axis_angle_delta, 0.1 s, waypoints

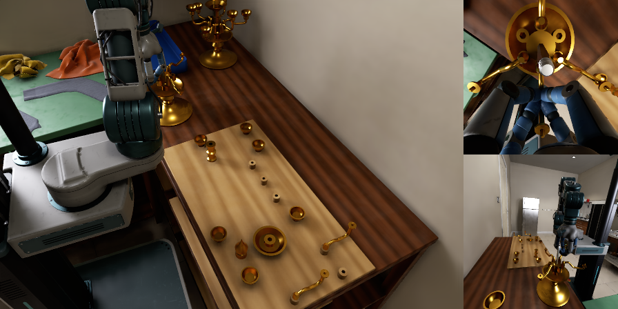R 307 350 191, -2 -6 -100, -1 -100 6, 2, tips 0 -10 154, 11 0 155, 0 11 155, -9 0 155. Base. Camera 223 -656 853, 24 65 -72, 94 -35 -1

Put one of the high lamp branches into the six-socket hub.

position: 0.0 0.0 -0.5; rotation: 0.93 -0.07 0.35 0.1; gripper: 0.0; thumb: 0.0 2.3 -1.7; index: -3.6 0.0 -3.1; middle: 0.0 -3.6 -3.0; ring: 3.8 0.0 -3.3
base: 0.0 0.0 0.1
